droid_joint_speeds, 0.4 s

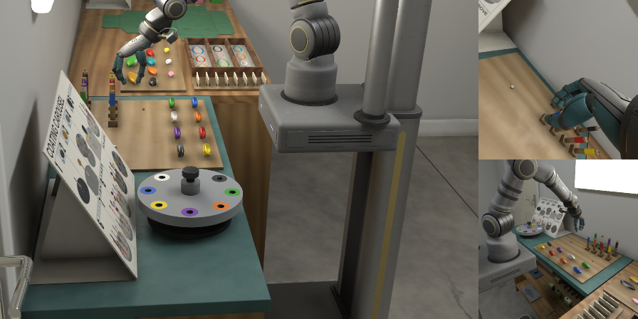R joints 61 27 56 115 -38 16 14, 519 -47 157, 0 0 -100, 100 9 0, 23, tips 13 21 104, 20 57 105, 5 57 105. Torso joints 582. Base. Camera 529 1759 785, -15 -89 -43, -99 14 5

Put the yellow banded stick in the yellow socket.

[0.07, 0.37, -0.19, -0.61, 0.02, 0.28, -0.24, 0.71, 0.000, 0.000, 0.000, 0.000, 0.000, 0.000, 0.000, 0.000, 0.000, 0.000, 0.000, 0.000, 0.000]
